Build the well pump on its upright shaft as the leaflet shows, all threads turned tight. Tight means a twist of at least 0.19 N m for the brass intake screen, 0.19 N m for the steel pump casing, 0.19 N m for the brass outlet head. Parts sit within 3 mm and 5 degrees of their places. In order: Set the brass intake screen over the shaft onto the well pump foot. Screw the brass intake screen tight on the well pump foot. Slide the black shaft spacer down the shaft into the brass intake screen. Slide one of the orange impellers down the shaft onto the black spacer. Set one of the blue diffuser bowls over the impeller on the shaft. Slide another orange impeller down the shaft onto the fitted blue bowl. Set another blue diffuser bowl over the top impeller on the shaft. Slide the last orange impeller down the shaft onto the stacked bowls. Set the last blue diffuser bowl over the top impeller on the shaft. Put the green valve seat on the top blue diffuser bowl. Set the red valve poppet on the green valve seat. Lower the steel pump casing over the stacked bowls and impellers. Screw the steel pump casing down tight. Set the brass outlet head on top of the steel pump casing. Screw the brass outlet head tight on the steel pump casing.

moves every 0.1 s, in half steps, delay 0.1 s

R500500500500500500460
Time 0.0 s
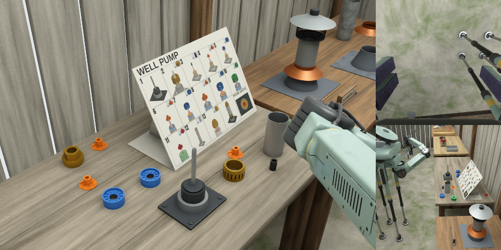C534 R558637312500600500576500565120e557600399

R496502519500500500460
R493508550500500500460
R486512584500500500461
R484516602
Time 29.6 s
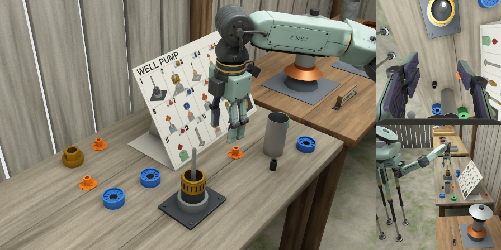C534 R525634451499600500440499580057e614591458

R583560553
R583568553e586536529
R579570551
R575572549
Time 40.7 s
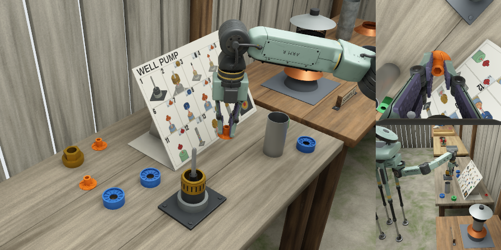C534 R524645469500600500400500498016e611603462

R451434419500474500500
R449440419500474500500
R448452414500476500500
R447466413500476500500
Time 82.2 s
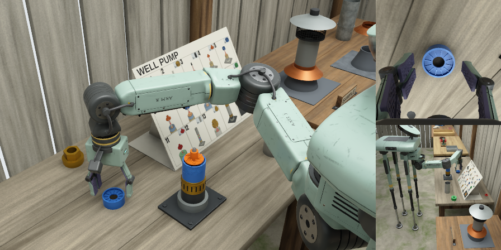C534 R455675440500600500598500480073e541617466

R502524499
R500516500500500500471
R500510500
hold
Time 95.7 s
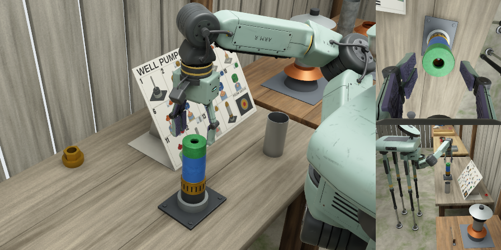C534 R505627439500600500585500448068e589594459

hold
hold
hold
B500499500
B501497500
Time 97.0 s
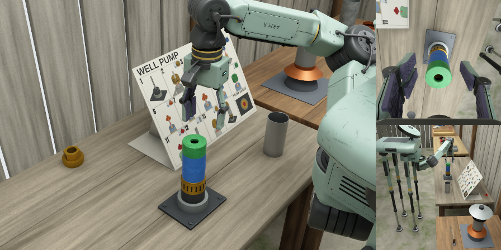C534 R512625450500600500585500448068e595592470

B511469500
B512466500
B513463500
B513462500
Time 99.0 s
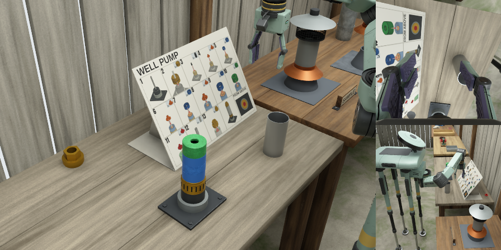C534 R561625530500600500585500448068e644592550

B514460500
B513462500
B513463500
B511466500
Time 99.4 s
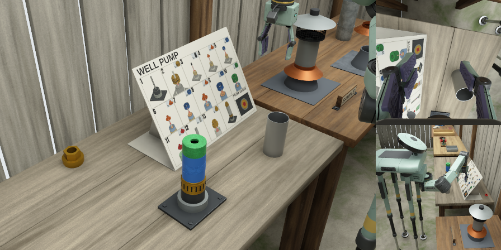C534 R569625544500600500585500448068e652592564

B510469500
B509472500
B509475500
B508478500
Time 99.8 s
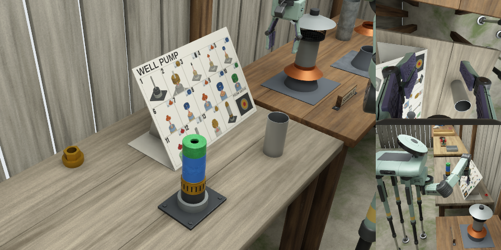C534 R576625555500600500585500448068e659592575

B507480500
B505483500
B504487500
B503491500
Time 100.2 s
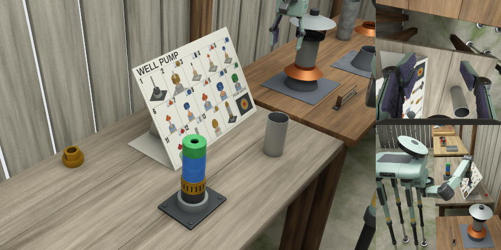C534 R580625561500600500585500448068e663592581

B502494500
hold
hold
hold
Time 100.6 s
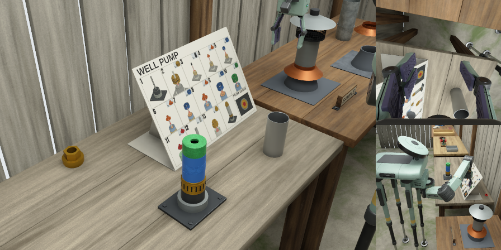C534 R580625563500600500585500448068e663592582

hold
hold
R479494519502514499464
R453490538502532499500
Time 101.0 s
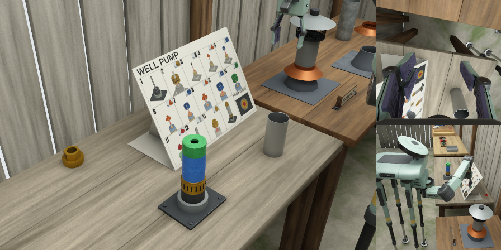C534 R580625563500600500585500447068e663592582

R429486556503554498500e435484503
R420484567503570498500e418488504
R414486569505578497500e406498507
R410488571505582497500e404490496
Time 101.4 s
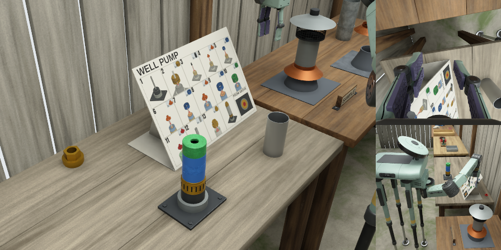C534 R566622575503600501557499418043e652589582

R407492566504582495500e401488489
R403494564502584496500e390504489
R402500551502582496500e386516487
R396512538502582496500
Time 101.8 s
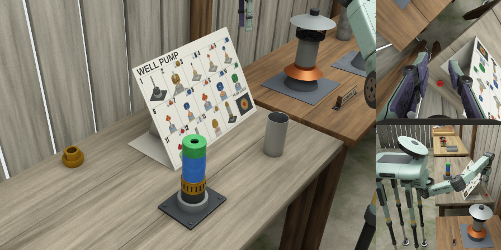C534 R547620588507600499503499400032e631588581

R399528507502580496500
R403544480502582496500
R415562463501582497500
R425574456501582497500
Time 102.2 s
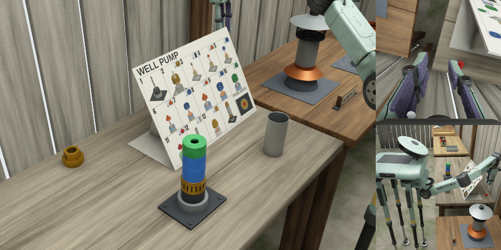C534 R526628587509599494443500418032e605593575

R432584459498582497500
R438590464496580498500
R441598472496582501500
R446596480496580501500
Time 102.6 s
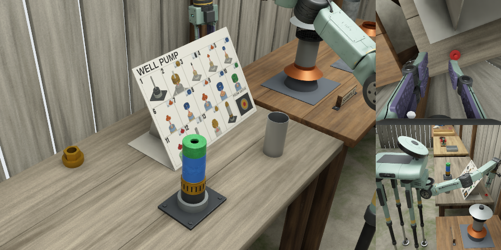C534 R514644581507599488410501456032e598599574

R450598485496580501500
R453594490496572501500
R465572494498548501500
R477546498498522501500
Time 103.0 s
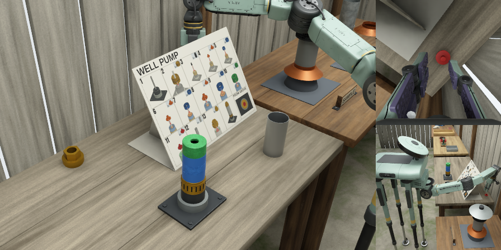C534 R504663578500599483400501506032e594607576

R490522499
R497508502
hold
hold
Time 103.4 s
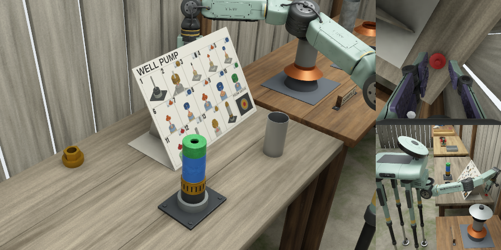C534 R502667578498598483401500512032e592610576

R504522502
R505544504
R505548504
R501530502500500500468
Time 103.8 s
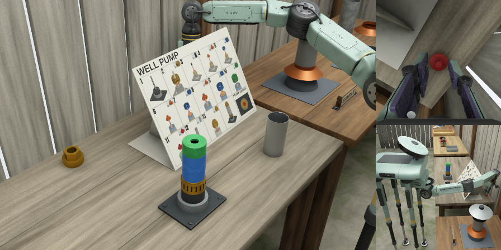C534 R503674578498598483401500511032e593613578

R500514500
hold
hold
R500502500
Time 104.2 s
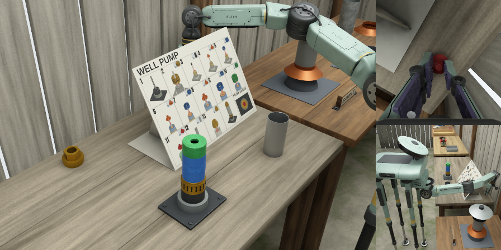C534 R503676578498598483401500511013e593614578

hold
hold
R500470500500494500500
R503434501500484500500
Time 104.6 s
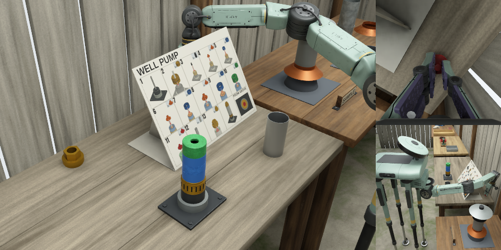C534 R503674579499598483401500510009e593613578

R510400501500464500500
R519388504500446500500
R529386507500440500500
R537388509499438498500
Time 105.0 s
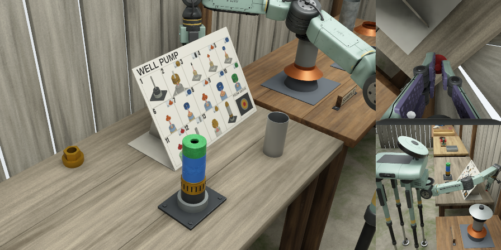C534 R506653579503599483402500478009e592606574

R550392515499436498500
R563402519502436499500
R580416524503438501500
R592428523503438501500
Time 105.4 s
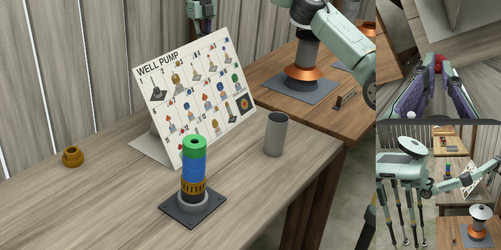C534 R516635582509599486418500443009e594599572

R605448517502436503500
R611466505502436503500
R610482482503438505500
R602490454502438503500
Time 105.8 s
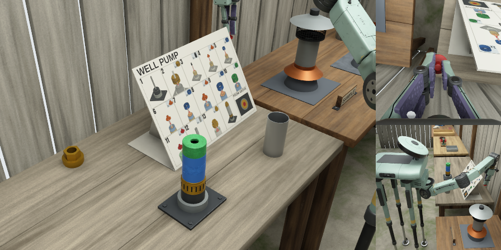C534 R540624584510599495456500410009e620590579

R576496423501438504500
R552500401499438503500
R520502386498436501500
R494502382497438499500
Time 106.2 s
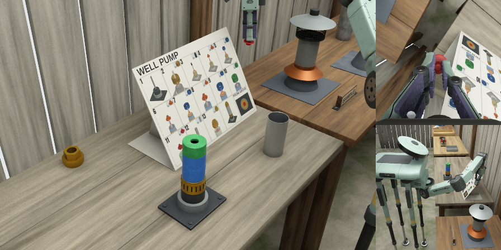C534 R552624568509600501492501400009e632588581

R474502381497438499500
R463500383497438499500
R458498386498438501500
R455498388498438501500
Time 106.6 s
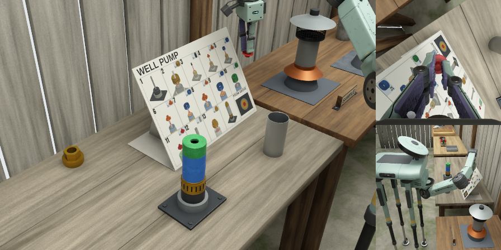C534 R546623545509600504536500407009e622588579

R453496389498438501500
R453496389500438500500
R453496392500440500500
R453494389498438501500
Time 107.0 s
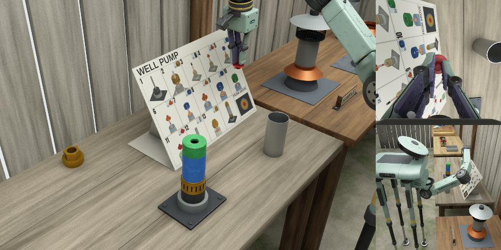C534 R537623522507600507572500431009e604588571

R453492389498438501500
R455492388500438500500
R456492390503438501500
R457492392503438501500
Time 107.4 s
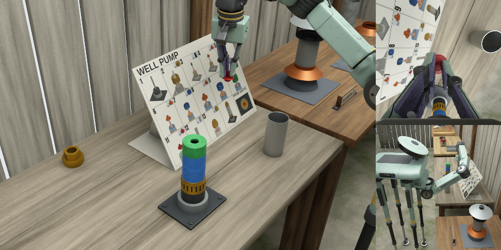C534 R527621499504600509595499469009e586589557

R457490392504438499500
R459490391506438501500
R460492389505440504500
R462496388505440504500
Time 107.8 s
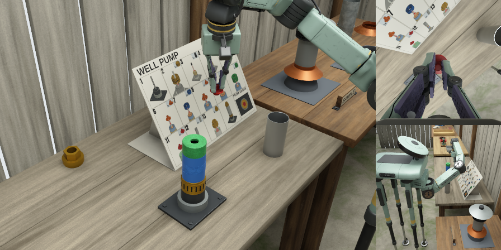C534 R517619474498599514598499518009e571590532

R461500387505438504500
R463506386502438503500
R467510388502442503500
R472514392499448503500
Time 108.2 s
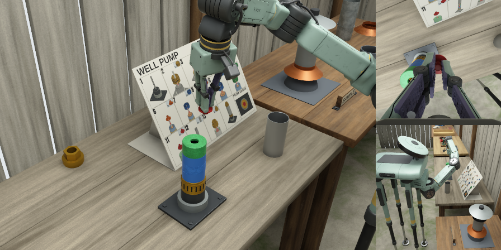C534 R511620454492599514585499553009e566592516

R476514413499468503500
R484512439
R490510471
R496510491
